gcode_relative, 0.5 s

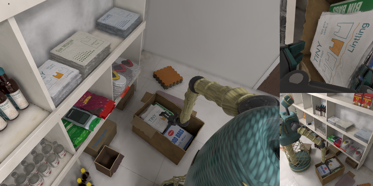R 504 -611 335, 77 -8 -63, -63 7 -77, 112. Camera 273 350 1782, 31 -57 -76, -83 -55 8

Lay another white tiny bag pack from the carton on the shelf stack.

G91 G1 X1.1 Y0.1 Z2.8 A0.0 B0.0 C0.0 S72.0
